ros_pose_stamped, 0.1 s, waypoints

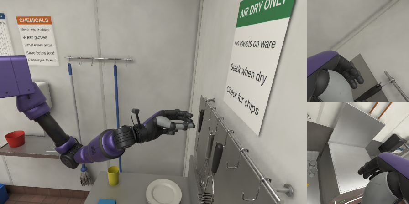R 559 56 1795, 0 0 -100, 100 0 0, 168, tips 26 -19 216, 37 182 218, 7 183 219, -22 184 213, -49 181 180. L 628 972 1448, 72 70 0, 70 -72 0, 53, tips 26 -42 218, 42 -122 219, 11 -121 219, -17 -70 115, -37 -68 104. Camera 1085 322 1825, -70 63 -34, 66 75 2
right_pose: {position: {x: 0.5588, y: 0.0563, z: 1.7950}, orientation: {x: 0.707, y: 0.707, z: 0.000, w: 0.001}}
right_gripper: {position: 0.1680}
right_thumb: {thumb_x: 0.0262, thumb_y: -0.0185, thumb_z: 0.2162}
right_index: {index_x: 0.0369, index_y: 0.1823, index_z: 0.2183}
right_middle: {middle_x: 0.0069, middle_y: 0.1831, middle_z: 0.2193}
right_ring: {ring_x: -0.0219, ring_y: 0.1838, ring_z: 0.2128}
right_little: {little_x: -0.0491, little_y: 0.1807, little_z: 0.1800}
left_pose: {position: {x: 0.6285, y: 0.9724, z: 1.4485}, orientation: {x: -0.656, y: -0.266, z: -0.655, w: 0.265}}
left_gripper: {position: 0.0528}
left_thumb: {thumb_x: 0.0263, thumb_y: -0.0424, thumb_z: 0.2177}
left_index: {index_x: 0.0418, index_y: -0.1215, index_z: 0.2192}
left_middle: {middle_x: 0.0106, middle_y: -0.1212, middle_z: 0.2189}
left_ring: {ring_x: -0.0171, ring_y: -0.0701, ring_z: 0.1154}
left_little: {little_x: -0.0371, little_y: -0.0684, little_z: 0.1038}

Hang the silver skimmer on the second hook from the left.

right_pose: {position: {x: 0.5586, y: 0.0550, z: 1.7950}, orientation: {x: 0.707, y: 0.707, z: -0.001, w: 0.001}}
right_thumb: {thumb_x: 0.0261, thumb_y: -0.0185, thumb_z: 0.2162}
left_pose: {position: {x: 0.6255, y: 0.9805, z: 1.4485}, orientation: {x: -0.654, y: -0.272, z: -0.652, w: 0.271}}
left_gripper: {position: 0.0531}
left_thumb: {thumb_x: 0.0264, thumb_y: -0.0424, thumb_z: 0.2177}
left_ring: {ring_x: -0.0172, ring_y: -0.0700, ring_z: 0.1153}
left_little: {little_x: -0.0366, little_y: -0.0685, little_z: 0.1039}
